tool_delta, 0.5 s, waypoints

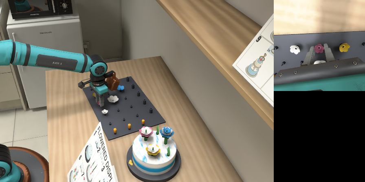R -178 947 1132, 0 100 0, -57 0 82, 30. Camera 982, 1 61 79, 100 -1 0

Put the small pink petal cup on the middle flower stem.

R500496473500500500497
